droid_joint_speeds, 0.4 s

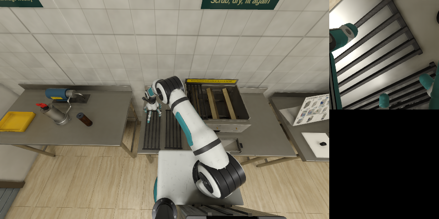R joints -28 72 71 -1 37 119, 606 293 91, 0 -1 -100, 0 -100 1, 120, tips 0 -68 147, 113 -37 129, 40 55 147, -40 55 147, -113 -37 129. Torso joints 871. Base. Camera 14 190 1044, 54 0 -84, 1 -100 0

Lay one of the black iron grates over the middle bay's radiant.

[-0.05, 0.11, -0.11, 0.00, 0.01, 0.05, 0.24, 0.000, 0.000, 0.000, 0.000, 0.000, 0.000, 0.000, 0.000, 0.000, 0.000, 0.000, 0.000, 0.000, 0.000, 0.000, 0.000, 0.000, 0.000, 0.000]
